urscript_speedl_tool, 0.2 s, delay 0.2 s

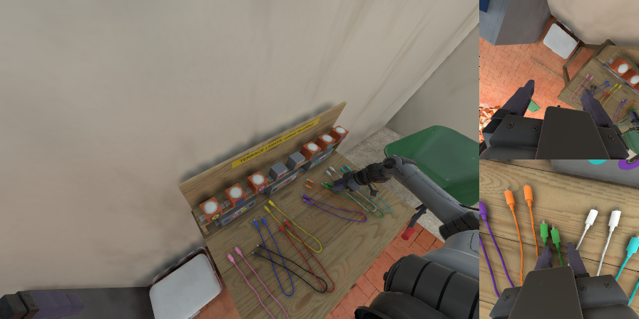R 517 760 415, -33 92 22, 55 0 83, 33. L -265 301 -67, 0 100 1, 53 0 85, 94. Base. Camera 779, 0 79 62, 100 0 0

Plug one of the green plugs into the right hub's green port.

speedl(in_tool([0.034, -0.012, 0.016, 0.00, 0.00, 0.00]), a=5) # right
rq_move(166) # right
speedl(in_tool([0.000, 0.000, 0.000, 0.00, 0.00, 0.00]), a=5) # left
rq_move(0) # left
set_base([0.000, 0.000, 0.00])
